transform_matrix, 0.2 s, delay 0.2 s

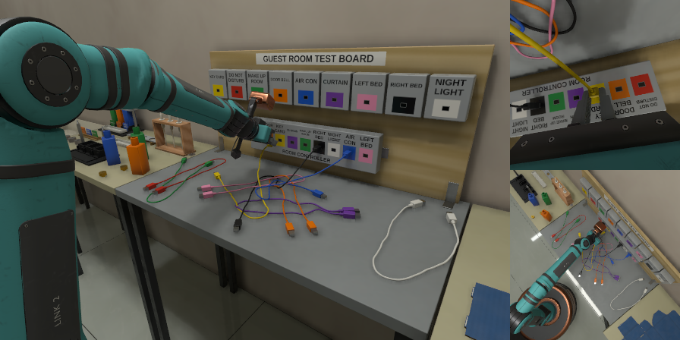R 775 445 114, 79 28 -55, -34 94 0, 16. Camera 208 -393 446, 47 79 -39, 85 -53 -5
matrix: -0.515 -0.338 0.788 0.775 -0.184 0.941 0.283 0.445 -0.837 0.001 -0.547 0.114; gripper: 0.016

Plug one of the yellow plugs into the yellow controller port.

matrix: -0.514 -0.335 0.790 0.780 -0.182 0.942 0.281 0.446 -0.839 0.001 -0.545 0.113; gripper: 0.000
